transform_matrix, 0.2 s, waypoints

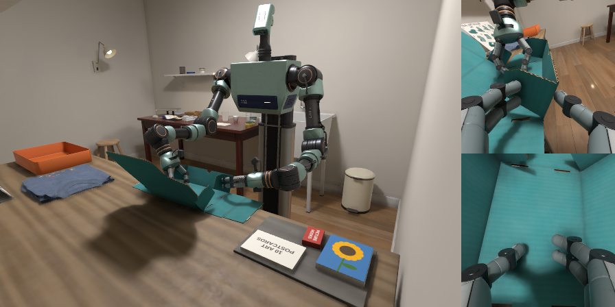R 609 -43 823, -1 55 -83, 98 17 11, 35, tips 0 -26 145, 12 26 146, -12 26 146. L 513 113 845, 17 -95 -24, -94 -9 -33, 43, tips 0 30 144, 12 -30 146, -12 -31 146. Base. Camera 1211 644 1230, -77 -57 -29, -59 81 -2
right matrix: -0.201 0.980 -0.007 0.609 0.815 0.171 0.554 -0.043 0.544 0.106 -0.832 0.823; gripper: 0.035; thumb: 0.000 -0.026 0.145; index: 0.012 0.026 0.146; middle: -0.012 0.026 0.146
left matrix: -0.293 -0.941 0.172 0.513 -0.285 -0.085 -0.955 0.113 0.913 -0.329 -0.243 0.845; gripper: 0.043; thumb: 0.000 0.030 0.144; index: 0.012 -0.030 0.146; middle: -0.012 -0.031 0.146
base: 0.000 0.000 0.000

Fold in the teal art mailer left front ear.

right matrix: -0.199 0.980 -0.010 0.607 0.817 0.171 0.550 -0.044 0.541 0.101 -0.835 0.811; gripper: 0.040; thumb: 0.000 -0.031 0.147; middle: -0.012 0.025 0.147
left matrix: -0.229 -0.961 0.154 0.517 -0.273 -0.089 -0.958 0.101 0.934 -0.262 -0.242 0.842; gripper: 0.024; thumb: 0.000 0.018 0.142; index: 0.012 -0.019 0.144; middle: -0.012 -0.020 0.144
